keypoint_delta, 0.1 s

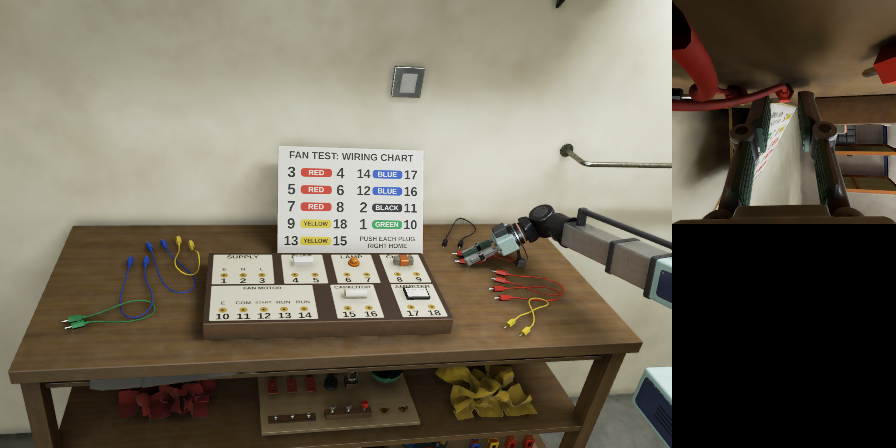R 460 860 1412, -81 59 0, 0 0 -100, 23. Base. Camera 884, 4 49 87, 100 -9 0

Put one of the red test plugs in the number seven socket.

R497505499 B500500500
